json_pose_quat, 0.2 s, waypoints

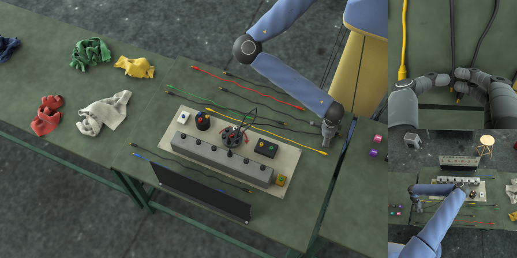R 510 -40 864, -15 4 -99, -96 -26 14, 7, tips 0 -16 158, 15 13 160, -15 14 160. Base. Camera 1499 -17 2623, -36 -31 -88, -50 86 -9
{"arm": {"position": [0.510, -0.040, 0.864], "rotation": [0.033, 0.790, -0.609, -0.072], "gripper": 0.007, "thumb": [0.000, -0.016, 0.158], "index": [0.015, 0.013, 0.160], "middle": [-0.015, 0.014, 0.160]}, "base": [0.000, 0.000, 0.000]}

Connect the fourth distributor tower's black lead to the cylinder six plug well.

{"arm": {"position": [0.510, -0.040, 0.881], "rotation": [0.035, 0.778, -0.623, -0.071], "gripper": 0.000, "thumb": [0.000, -0.013, 0.156], "index": [0.015, 0.011, 0.159], "middle": [-0.015, 0.011, 0.158]}}
